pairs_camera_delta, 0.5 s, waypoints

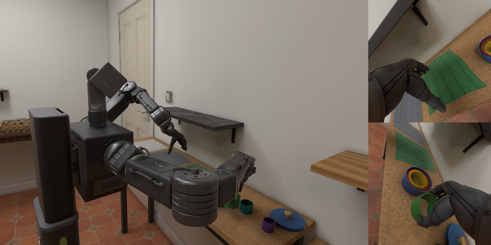R 177 281 810, -3 98 21, 14 -20 97, 59, tips 13 5 105, 17 77 106, 3 77 106, -10 73 102, -23 74 91. L -32 136 1045, -3 98 21, -77 11 -63, 81, tips 13 10 103, 18 -89 104, 3 -90 105, -11 -90 102, -24 -88 86. Base. Camera 519, 3 -98 -20

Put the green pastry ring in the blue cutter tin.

R: position x=-28 y=-21 z=+60 rotation rx=-0.5 ry=+11.1 rz=+2.6 grip=-15 thumb thumb_x=+0 thumb_y=+7 thumb_z=+1 index index_x=+0 index_y=-2 index_z=+0 middle middle_x=+0 middle_y=-6 middle_z=+0 ring ring_x=+0 ring_y=-1 ring_z=+0 | L: position x=+0 y=+0 z=+0 rotation rx=+0.0 ry=+0.0 rz=-0.1 | base forward=+0 left=+0 turn_left=+0.0
